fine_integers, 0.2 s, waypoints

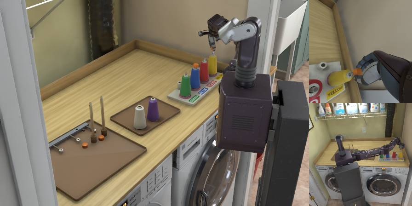R 187 -801 174, -16 -9 -98, 24 -97 5, 16, tips 12 24 104, 20 53 105, 4 53 105, -8 36 47, -18 35 43. Base. Camera 107 1213 1054, 16 -84 -52, -98 -19 0
18747,-80104,17366,30422,3716,-2564,1630,1221,2408,10414,1963,5252,10473,440,5345,10511,-849,3627,4691,-1828,3501,4265,0,0,0

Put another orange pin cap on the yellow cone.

18895,-80007,16479,29630,3493,-3727,227,1379,3766,10028,1868,4666,10284,441,4581,10220,-896,3580,4644,-1771,3401,4355,-11,13,-2
